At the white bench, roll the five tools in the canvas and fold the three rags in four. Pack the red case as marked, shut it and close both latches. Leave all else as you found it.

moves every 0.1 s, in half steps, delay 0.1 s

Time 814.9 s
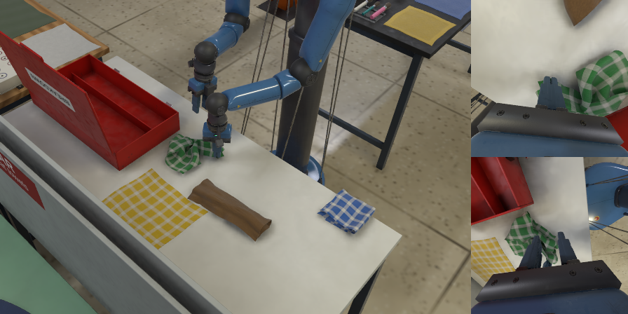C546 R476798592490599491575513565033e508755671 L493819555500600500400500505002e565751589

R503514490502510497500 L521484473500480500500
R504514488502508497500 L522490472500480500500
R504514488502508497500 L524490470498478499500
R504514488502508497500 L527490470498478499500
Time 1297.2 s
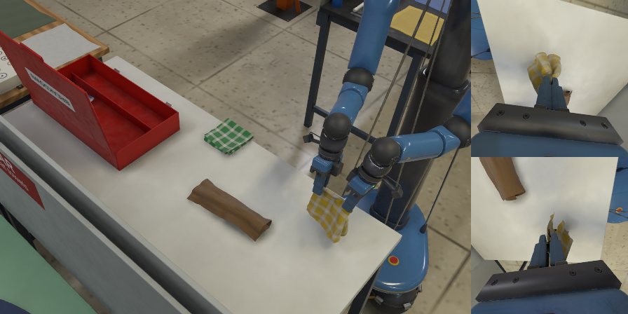C546 R571789490490597480566522572009e607748574 L590787473474596494434478428004e672749517

hold
R495502493 L495502493
R487504484497498500500 L487504484499500502500
R479506478 L480508477
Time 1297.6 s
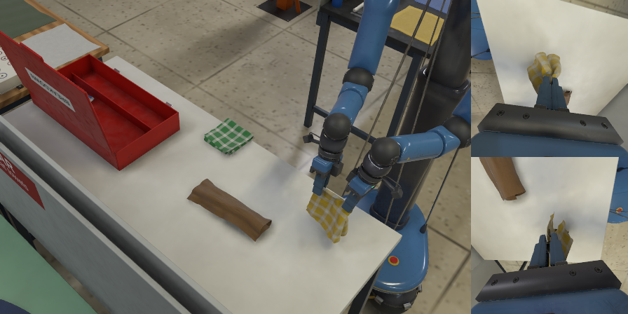C546 R570789489490597480566522572009e607748573 L589787473474597494434478428004e671749516

R476508476499500502500 L477512474499498502500
R474510472498500503500 L474512472498498503500
R474512474496500502500 L477512474
R486522486495500503500 L486520486495500503500
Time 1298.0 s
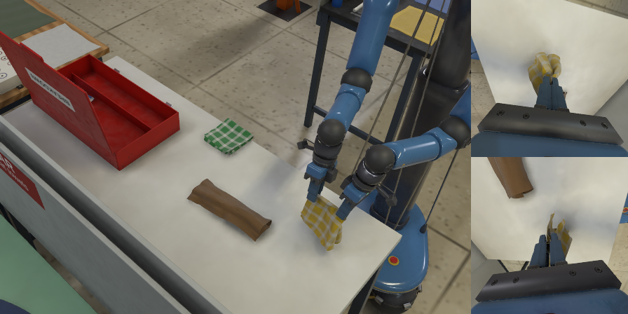C546 R565791484489597478565524572009e604746569 L584790467473596493435476428004e667747513

R498530499496500505500 L497530498493500505500
R510528513496500505500 L511530512
R518522522 L519522521498500503500
R523518526496500502500 L521518525498500503500
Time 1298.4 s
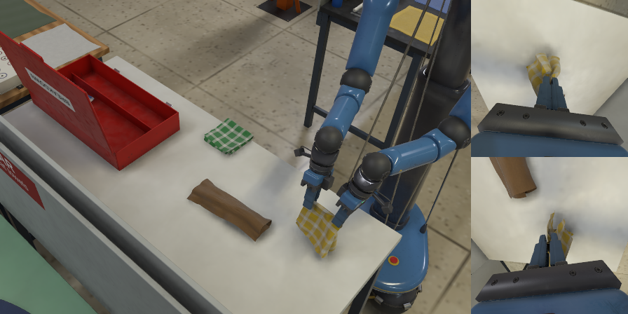C546 R564797483486596475564528571009e605746570 L583796466471595490435473429004e668747514

R523516526 L524516527498500503500
R523514526498500503500 L526514526496500502500
R524512527498500503500 L526512526496500502500
R524512527498500503500 L524512527498500503500
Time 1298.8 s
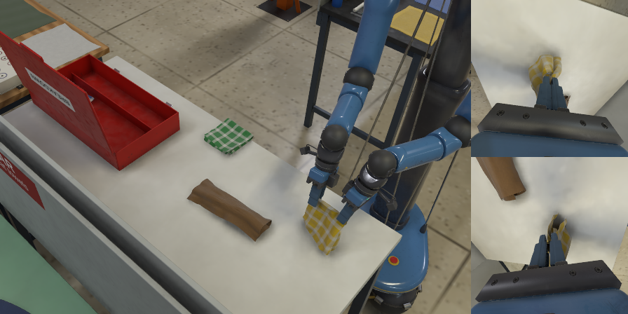C546 R569801488484595473564530571009e609750578 L588799472469594488436469429004e675751519

R524512527498500503500 L524512527498500503500
R524510527498500503500 L526510526498500503500
R524510527496500502500 L526512526496500502500
R523516526496500502500 L523516526496500502500
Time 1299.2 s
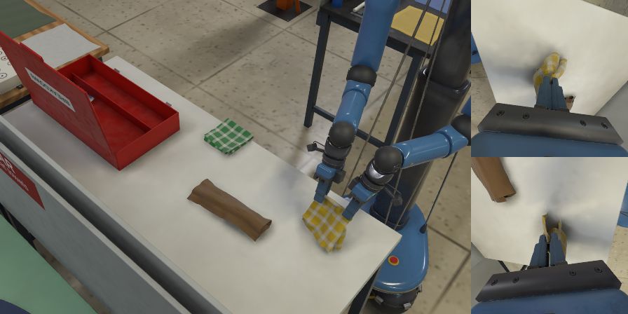C546 R575803494482594471563533570009e613753586 L594802478466593486437467430004e683753524

R521520525498500503500 L521518525498500503500
R521520525498500503500 L523520523498500503500
R521520525496500505500 L523520523495500503500
R520520523495500503500 L521520522495500503500
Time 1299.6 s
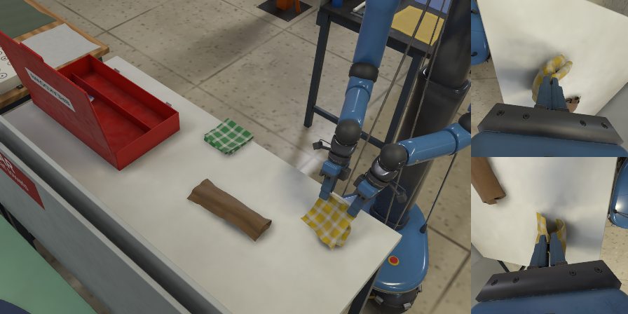C546 R580807500480593469563537569009e616754594 L599806483465592483438464431004e691755529

R520520523496500502500 L523522523496500505500
R520522523498498503500 L523522523496500505500
R520522523496498505500 L521522522496500505500
R521522522495500503500 L518522522495500503500
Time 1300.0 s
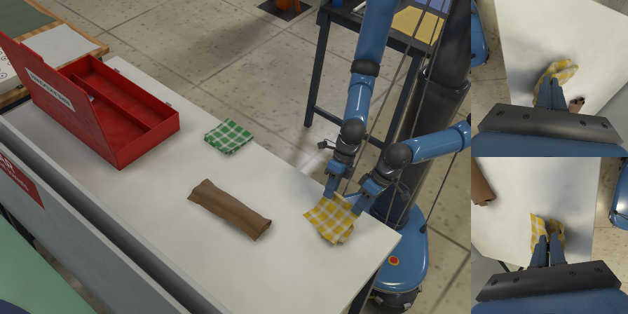C546 R584812505478591466561540568009e619755602 L604811488462590480439459432004e699755533

R521524522495500503500 L519522521496500502500
R518524522496500505500 L521524522498502503500
R518522522496500505500 L521524522496500505500
R518524522495500503500 L521524522495500503500
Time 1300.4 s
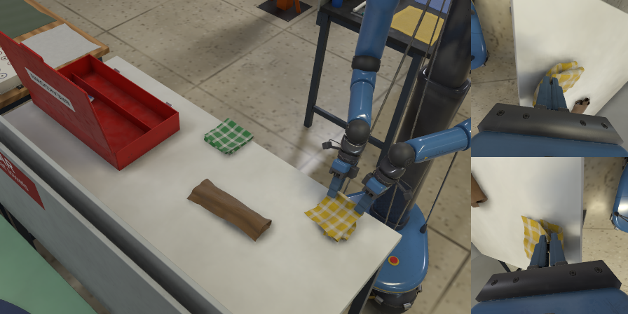C546 R589817510475589463560545567009e621755609 L608816493459589478440456434004e705755536

R521524522496500502500 L519522521495500503500
R519520521498500503500 L519520521496500505500
R518516522498500503500 L519516521
R515512520 L515512517499500502500
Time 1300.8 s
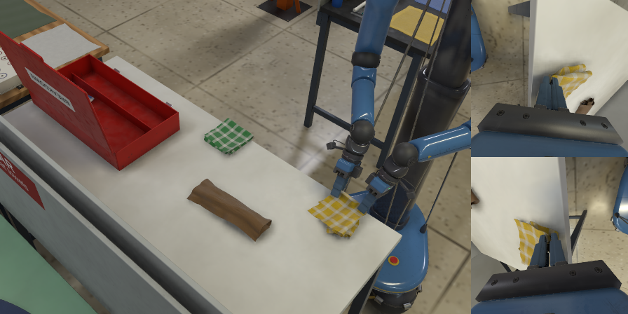C546 R593822514472587460559548565009e622755615 L612821498457586475441452435004e712754537

R512510514 L513510513
L507506508499500502500
R502502501
hold
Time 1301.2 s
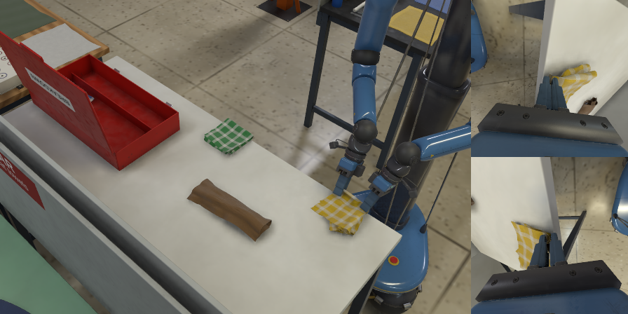C546 R596824518472587459558549565009e622754619 L615823501456586474442450436004e715754538

R500500500499500502500
hold
hold
hold
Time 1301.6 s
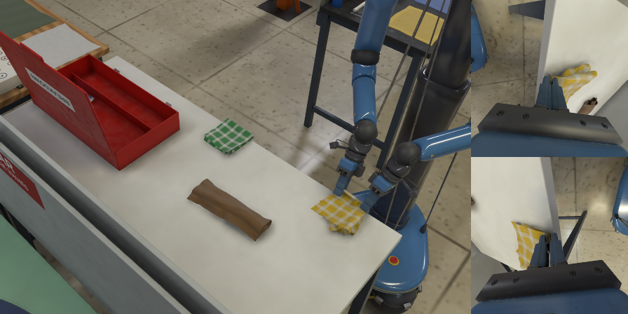C546 R596824517471586459558550564009e622754619 L615823501456586474442450436004e715754538

hold
hold
L498498499
hold
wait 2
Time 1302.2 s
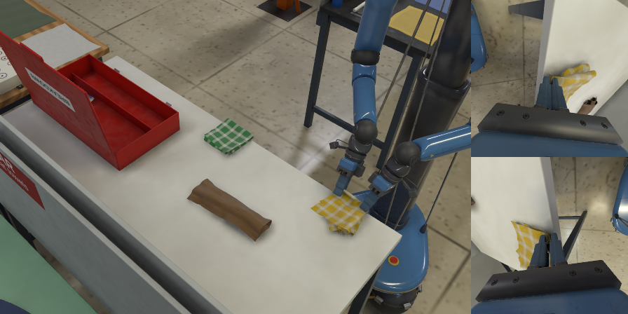C546 R596824518471586459558550564009e622754619 L615823501456586474442450436004e715754538

R497498498502500497500 L498500496501500498500
R493498492505500497500 L495500493504500495500
R490498490507500495500 L492500488505500494500
R489498488508500493500 L488498486508500493500
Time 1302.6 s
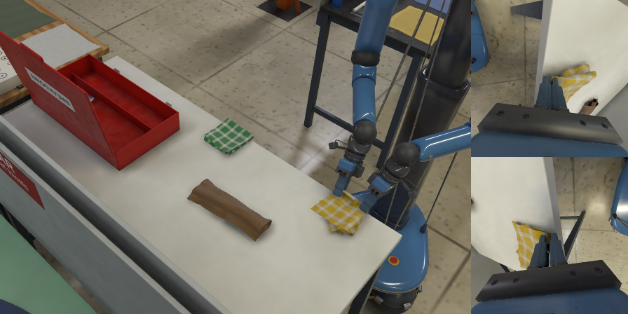C546 R595824516473588461559547565009e622754617 L614823500457587475441453435004e714754538

R487498487508500493500 L490498487508500493500
R487498487508500493500 L490498487506500492500
R492500491507500495500 L492500491505500494500
R494500495505500497500 L493500492504500495500
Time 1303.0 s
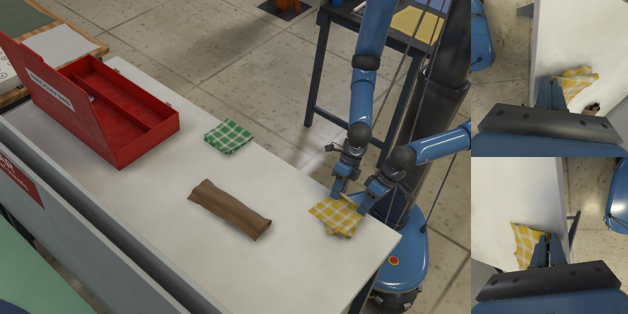C546 R592824514478591466561540568009e621755611 L611823497462590480439459432004e708755536

R497498498
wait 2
R500500500
R500500500500500500516 L500500500500500500516
hold
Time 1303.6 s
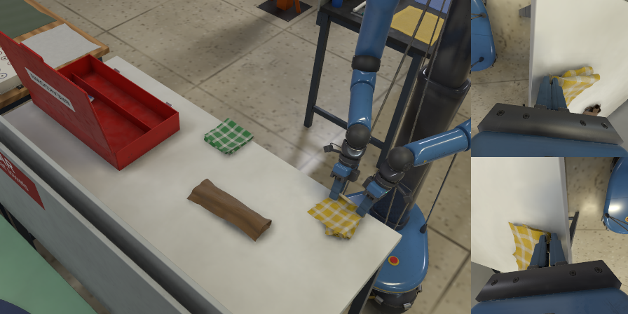C546 R592824513479592467562539569009e621755609 L611823496463591481438461432004e706755536

hold
hold
L500498500
hold
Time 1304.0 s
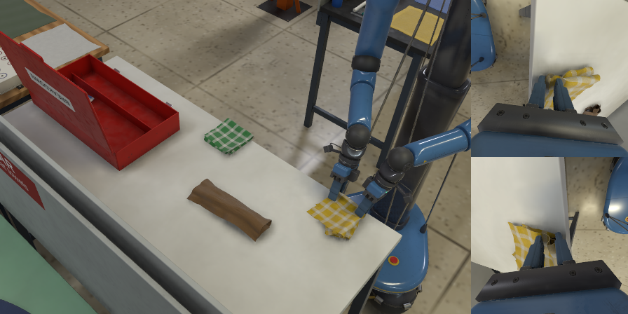C546 R592824513479592468562538569025e621755609 L611823496463591481438461432020e706755536

hold
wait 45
R505488507501500498500 L506488505502500497500
R508474516505500497504 L510474510503500493505
R499462520508500493500 L505464509503498490500
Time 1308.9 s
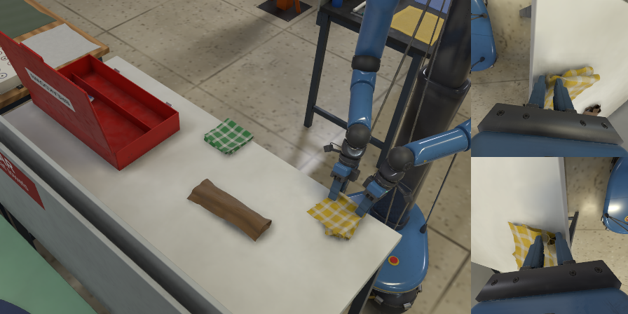C546 R592823514479592468562538569025e621755610 L611822497464592482438462431020e706755536

R488456521511502493506 L499458507504498488509
R478456521512502492500 L490458503507498485500
R471458518512500492508 L486460499507498485511
R468458515513500493500 L484460498507498485500
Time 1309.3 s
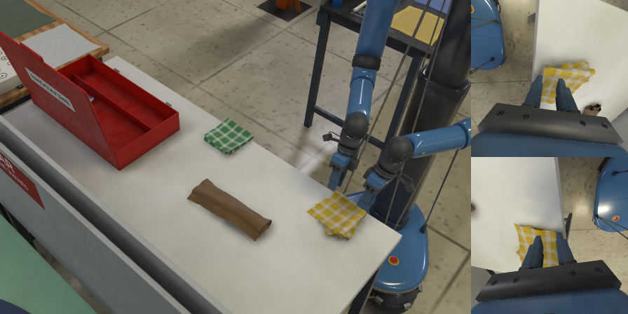C546 R590814518484595475564529571031e621755610 L611813498473595485435471429029e702755534

R466460517513502493500 L481462498507498485500
R465472518511502493500 L467476499506498487500
R460486514509500495504 L453494501506500489504
R458494515508500496500 L446502503506500489500
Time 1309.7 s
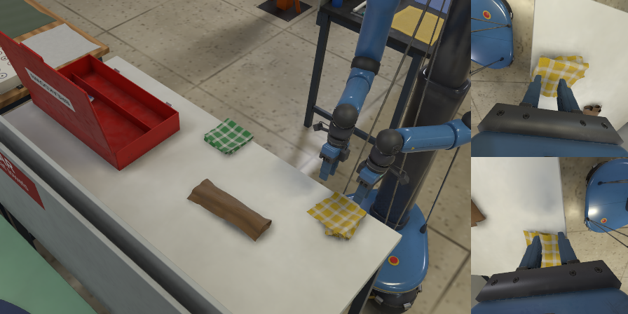C546 R583806522490598484566519572033e620755605 L606806498484598489434481427034e691755530

R456494513508500496500 L445502502507500488500
R458494515509500495500 L444502499507500491500
R458494515508500496503 L446502500507500491504
R460496514508502496500 L449500503507500491500
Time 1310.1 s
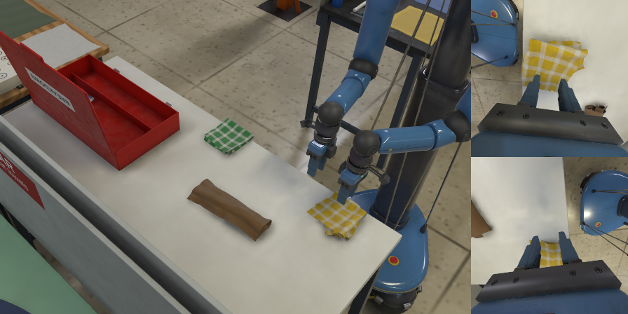C546 R573804525494599490567512574037e617755600 L594806498492600495433491427038e675751525

R464496513508502496500 L455500502506500492500
R471496510 L463500501505500494500
R478496508504500498500 L472500500504500495500
R489496504 L484500500
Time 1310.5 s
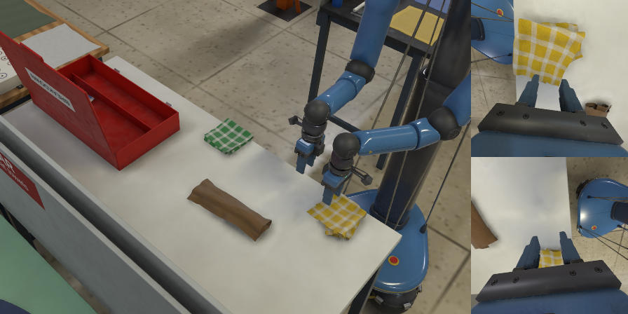C546 R565803528496600495567506574040e613754596 L584807498499600500432499426042e661746522

R497498500
hold
hold
R502500501 L500500500500508500500
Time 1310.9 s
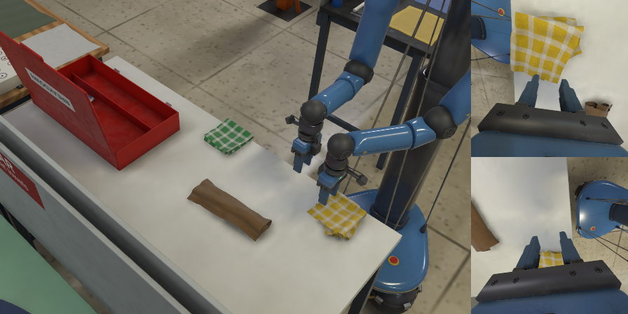C546 R563803529497600496567505574040e612754595 L582807498500600500432500426042e658744521

R500502503 L498504499500516500500
R499502504 L497506498500524500500
R498502506 L497504498500530500500
R498502506 L497504498500530500500
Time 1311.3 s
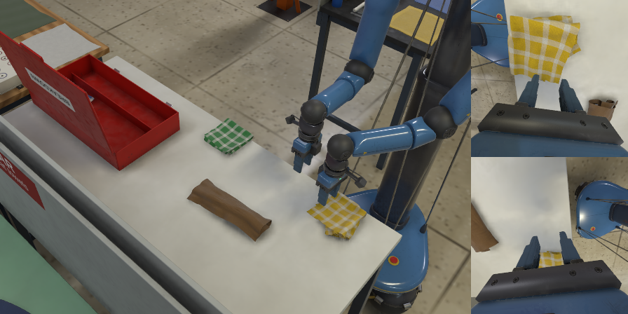C546 R563804529497600496567505574040e612754595 L581808498500600500424500435042e658744521

R501502506 L498506499500530500500
R501502506 L498506499499532502500
R501504506 L498506499499532502500
R501504506 L498508499500532500500
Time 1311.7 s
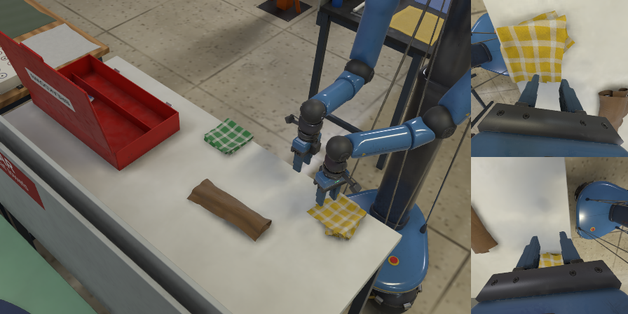C546 R563804530497600496567505574040e613754596 L581809498500600500411500455042e657743521

R499502507 L497506498500530500500
R498502506 L497506498500530500500
R499504504 L496506499500532500500
R501504506 L496506499500532500500
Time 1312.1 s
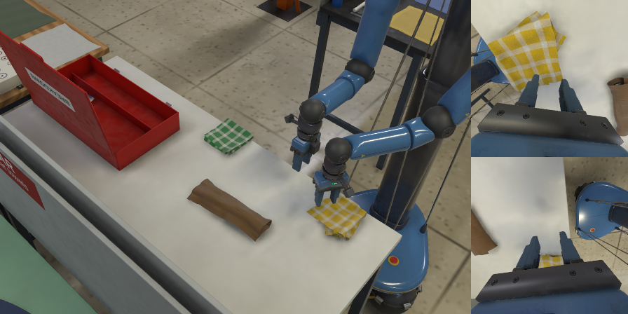C546 R563805532497600496567505574040e613754597 L580811497500600500403500477042e656743520

R501502506 L498506499500530500500
R499502504 L498508499500530500500
R499502504 L497510500499532502500
R500502503 L496510499499532502500
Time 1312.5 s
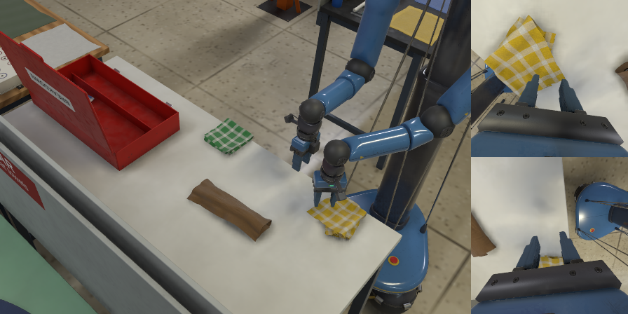C546 R563806533497600496567505574040e614754598 L579812497500600500400500502042e655742520

R500502503 L498512499500530500500
R499504504 L498512499500530500500
L496512499500532500500
R500502503 L496510499500532500500
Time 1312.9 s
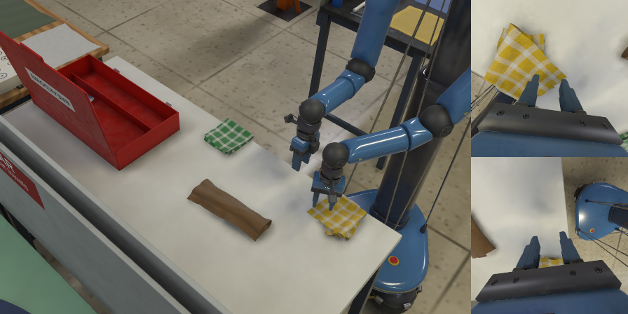C546 R563807534497600496567505574040e614755598 L579815497499600500403499526042e654742520

R500502503 L497510500500530500500
R500504503 L497510500500530500500
R499504504 L497510500500530500500
L498512499500532500500
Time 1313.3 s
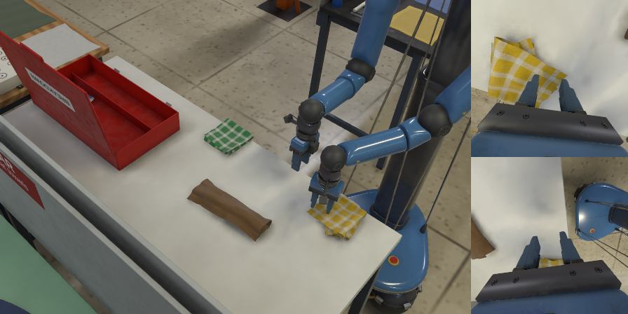C546 R563807534497600496567505574040e614755599 L578818497500600500413500549042e652740519

R500502503 L497512498500530500500
R500504503 L497516498500526500500
R500506503 L497524500499522502500
R500506500 L500528500500516500500
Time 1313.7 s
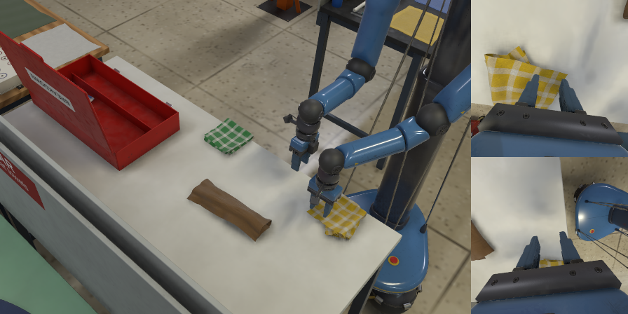C546 R562808535497600496567505574040e615755599 L577821496500600500426500567042e650739518

R500506500 L500524500500510500500
L498512499
hold
hold
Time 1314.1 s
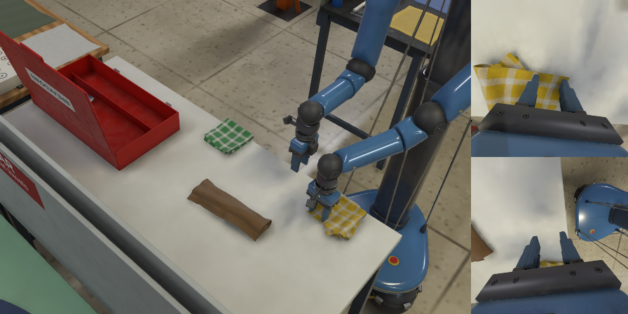C546 R562809535497600496567505574040e615755599 L577826496500600500432500573042e648737518

hold
L502502501
L500504500
L500506500
hold
L500506500500500500493
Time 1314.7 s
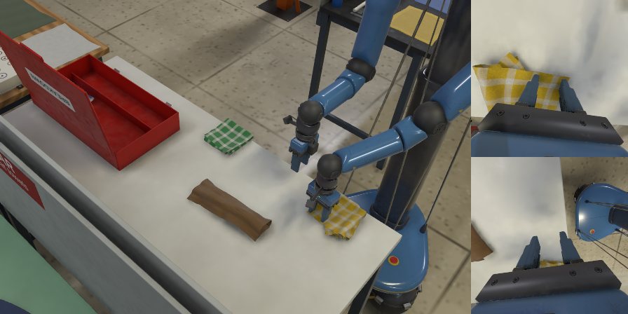C546 R562809535497600496567505574040e615755599 L577826496500600500432500573042e648737518

L500506500
hold
L500506500502500501504
hold
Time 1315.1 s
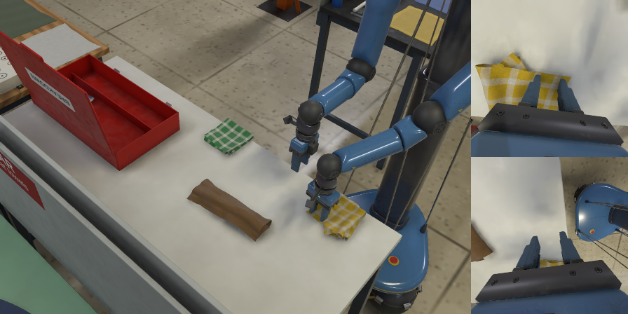C546 R562809535497600496567505574040e615755599 L577826496500600500432501573035e647737517

hold
L500506500500500503495
hold
hold
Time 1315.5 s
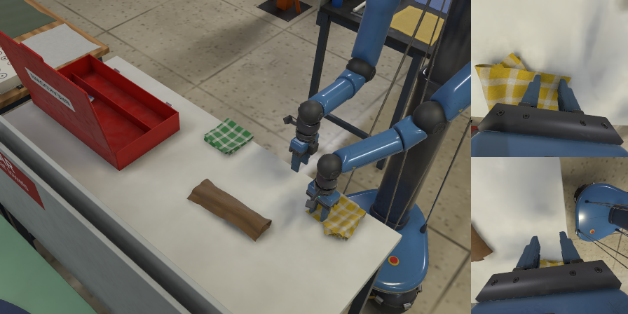C546 R562809535497600496567505574040e615755599 L577826496500600500432500573036e647737517

hold
hold
hold
L502506501500500500495
hold
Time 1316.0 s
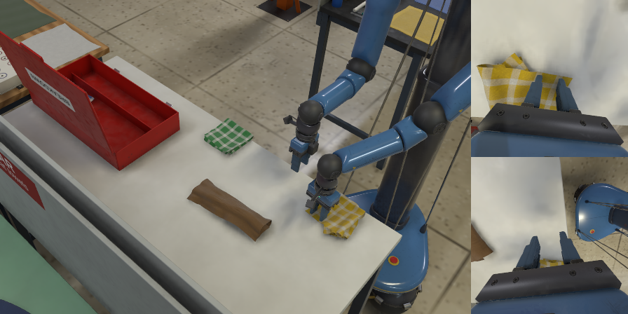C546 R562809535497600496567505574040e615755599 L577826496500600500432500573030e648737518

L500506503502500501494
hold
hold
hold
L500506500500500500495
